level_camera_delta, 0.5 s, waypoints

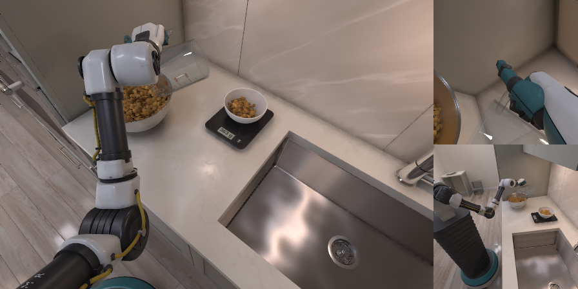R -149 371 559, 16 80 57, -29 -51 81, 0, tips 67 95 79, 23 45 60, 5 46 58, -12 43 53, -29 46 54. Camera 1550, 3 81 58, 100 -4 0

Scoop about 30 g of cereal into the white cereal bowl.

R542525454497499430500t497501501i500501497m500502497r500501497l500500500
